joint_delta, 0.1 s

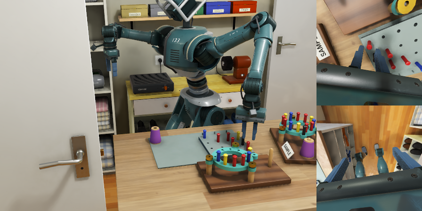R joints 102 27 -87 98 -78 97 -107, 437 -73 240, 0 0 -100, 0 -100 0, 110. L joints 41 135 -94 108 -62 44 2, 71 618 86, 0 0 -100, 66 -75 0, 28. Torso joints 413. Base. Camera 859 1546 673, -36 -86 -36, -92 40 -3

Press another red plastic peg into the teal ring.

L500497500497500500500500
